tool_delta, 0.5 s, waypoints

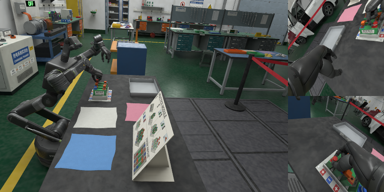R -355 600 1482, -9 96 27, 86 -7 50, 5, tips 15 33 124, 16 61 125, 6 45 63, -10 43 56, -22 42 51. L -333 510 1762, 0 100 0, -86 0 50, 27, tips 15 -18 125, 15 -76 125, 6 -44 74, -10 -40 66, -22 -39 60. Base. Camera 1513, 3 44 90, 100 -8 0

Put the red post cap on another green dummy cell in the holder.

R498500507500500500495t501510497i502489497m500500500r500500500l501500500 L500500500500500500499t500500500i500500500m500500500r500500500l500500500 B500500500
